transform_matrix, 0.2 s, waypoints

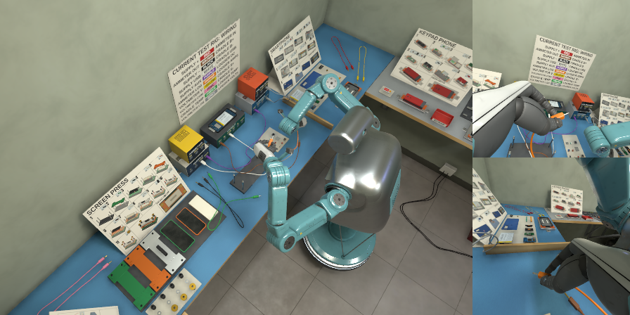R 488 -141 95, 37 -36 -86, -69 -72 0, 1, tips 16 35 124, 16 56 126, 7 45 63. L 478 234 395, 3 -85 -53, -100 -3 0, 1, tips 17 -35 124, 16 -57 125, 7 -45 62. Base. Camera 221 945 1474, 27 -46 -85, -87 -49 -1
right matrix: 0.616 -0.693 0.374 0.488 -0.594 -0.721 -0.358 -0.141 0.517 -0.002 -0.856 0.095; gripper: 0.001; thumb: 0.016 0.035 0.124; index: 0.016 0.056 0.126; middle: 0.007 0.045 0.063
left matrix: 0.014 -1.000 0.028 0.478 -0.533 -0.031 -0.845 0.234 0.846 -0.003 -0.534 0.395; gripper: 0.001; thumb: 0.017 -0.035 0.124; index: 0.016 -0.057 0.125; middle: 0.007 -0.045 0.062
base: 0.000 0.000 0.000

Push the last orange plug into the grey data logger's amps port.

right matrix: 0.772 -0.495 0.399 0.491 -0.438 -0.869 -0.231 -0.148 0.461 0.004 -0.887 0.123; gripper: 0.000; thumb: 0.016 0.044 0.122; index: 0.017 0.047 0.123; middle: 0.007 0.044 0.063
left matrix: 0.052 -0.992 0.113 0.477 -0.424 -0.125 -0.897 0.259 0.904 -0.001 -0.428 0.439; gripper: 0.000; thumb: 0.016 -0.045 0.122; index: 0.017 -0.048 0.122
